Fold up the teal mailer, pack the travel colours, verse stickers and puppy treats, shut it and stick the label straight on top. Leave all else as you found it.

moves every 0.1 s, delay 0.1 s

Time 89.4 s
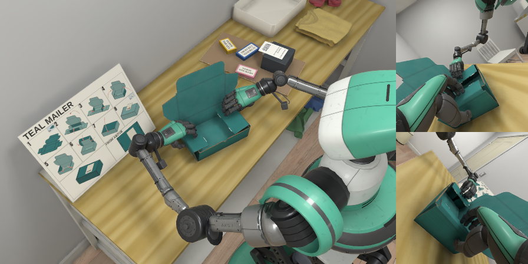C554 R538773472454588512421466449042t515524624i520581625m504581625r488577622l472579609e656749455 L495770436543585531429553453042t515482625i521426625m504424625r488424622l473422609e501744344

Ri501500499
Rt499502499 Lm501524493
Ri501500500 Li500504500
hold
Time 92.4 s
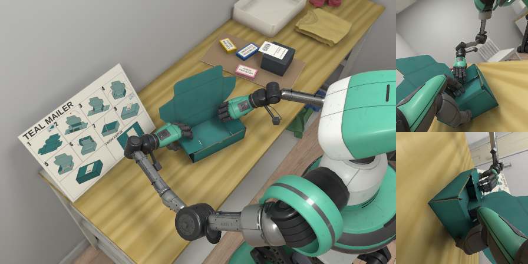C554 R535780472468581549414498449029t516532623i521578625m504574625r488573622l473575609e652750455 L491771434542585531429552453042t515482625i521424626m504426625r488424622l473422609e500743345

R501504504502500503500t500504499i500495499m500497499r500498500l500498500 Lm500519495
R501504504502500502500t500505499i500495500r500498500l500498500
R500502503502500501500t500505499i500495500m500497500
Rt500505499i500495500m500497500r500499500l500499500 Lm500518496
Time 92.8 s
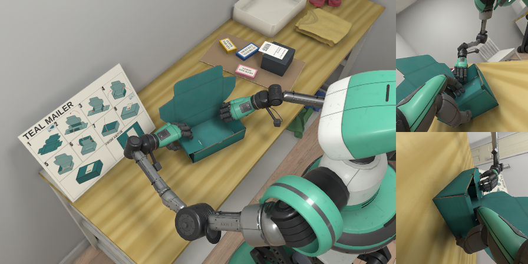C554 R536781473466578552414497448021t516537622i521574625m504573625r488571622l473573609e654750454 L491771434542585531429552453042t515482625i521424626m504426625r488424622l473422609e500743345

Rt501505499i500494499m500496500r500499500l500498500
Rt501505498i499494499m500496499r500498500 L498501501500500500500
Rt501506498i499493499m500496499r500498500l500498500
Rt500506498i500494499m500496499r500498500l500498500
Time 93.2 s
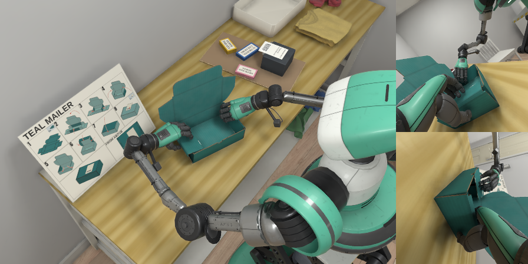C554 R536781474466578552414497448012t516543620i521570625m504569624r488569622l473571609e654750454 L491770435543584532429554455040t515483625i521424626m504431625r488424622l473422609e500743345

Rt500505498i500494499m500496499r500498500 Lm501511496
Rt500506498i500494499m500495499r500498500l500498500 Lt499498499m501509496
Rt501507497i500493498r500497499 Lm501508497
Rt501508497m500495499r500497499 Lm500506497
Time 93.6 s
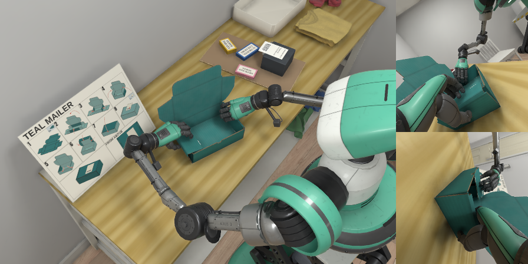C554 R536781474466578552414497448008t516545620i521568624m504567624r488567622l472569609e654750454 L491770435543585532429553454040t515483624i521424626m504431624r488424622l473422609e500743345

Rt501510496i499493498l500499500 Lm500505498
Rt502511496m500495499 L498507498498499500500t500498500m500504498
R499501499t502512495i499492498l500499500 L496514496495498501500m500504499
R498501499501501501500t502513494i500491498m500494498r500497499l500499500 L496519495494498502500m500504499
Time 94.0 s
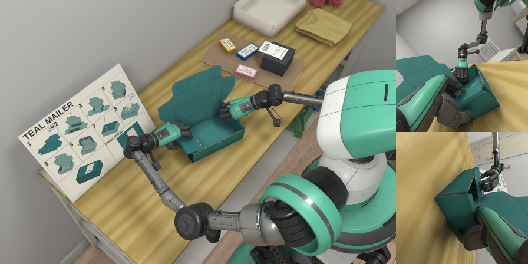C554 R536781474466578552414497448006t516546620i520567624m504567625r488567621l472568609e654750454 L491771434542585531429552453041t515481624i521424626m504426623r488424622l473422609e500742345

Rt502514494m500493498l500498500 L497518496t500500501m500506500
R498500499502500501500t502515493i500490498 Lt500501500i500502499
R498499499502500501500t503517492i500490497m500493498 Lt500501500m501510501
R498499499502500501500t503519491i500490497m500493498 Li500504499m501511501
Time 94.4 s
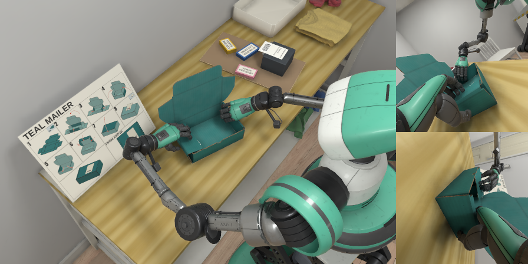C554 R536781474465576555414497449005t516546621i521565624m504566625r487566621l472566609e655750453 L490772434542585531429552452045t515481624i521422626m504422623r488424622l473422609e500742345

R498499500502500501500t503520490i499489497m500492497l500498500 Li500505499m501512501
R498499500502500501500t503521489 Lm500513501
R498498500503500501500t504522488i499488496m501491497r500497500 Li499505499m500513501
Rt504523488i500487496l501497499 Li499505500m500513501
